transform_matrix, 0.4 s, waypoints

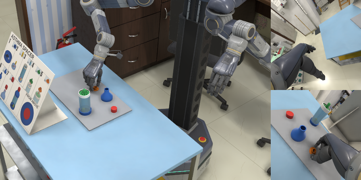R 489 -190 25, 0 0 -100, 100 9 0, 18, tips 15 24 124, 15 70 126, 7 44 74, -10 40 66, -21 39 59. L 394 393 275, 0 0 -100, -100 0 0, 96, tips 15 12 123, 21 -106 124, 4 -106 125, -13 -107 122, -28 -104 102. Base. Camera 1625 888 1251, -63 -46 -62, -61 79 4
right matrix: -0.094 0.996 -0.002 0.489 0.996 0.094 -0.003 -0.190 -0.003 -0.003 -1.000 0.025; gripper: 0.018; thumb: 0.015 0.024 0.124; index: 0.015 0.070 0.126; middle: 0.007 0.044 0.074; ring: -0.010 0.040 0.066; little: -0.021 0.039 0.059
left matrix: 0.000 -1.000 -0.003 0.394 -1.000 0.000 -0.003 0.393 0.003 0.003 -1.000 0.275; gripper: 0.096; thumb: 0.015 0.012 0.123; index: 0.021 -0.106 0.124; middle: 0.004 -0.106 0.125; ring: -0.013 -0.107 0.122; little: -0.028 -0.104 0.102
base: 0.000 0.000 0.000

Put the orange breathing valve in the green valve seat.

right matrix: -0.094 0.996 -0.002 0.489 0.996 0.094 -0.003 -0.189 -0.002 -0.003 -1.000 0.025; gripper: 0.009; thumb: 0.015 0.029 0.124; index: 0.015 0.063 0.126; little: -0.021 0.040 0.059
left matrix: 0.000 -1.000 -0.003 0.394 -1.000 0.000 -0.004 0.393 0.004 0.003 -1.000 0.275
